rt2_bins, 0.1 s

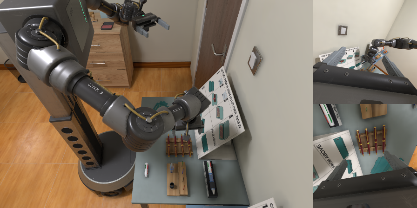R 539 -292 146, 6 12 -99, -100 7 -5, 110. L 441 41 493, 54 -84 -7, -84 -54 6, 110. Camera 374 -772 923, 4 66 -75, 99 -10 -3

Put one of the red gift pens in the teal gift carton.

0 126 128 126 122 129 124 0 128 128 128 128 128 128 0
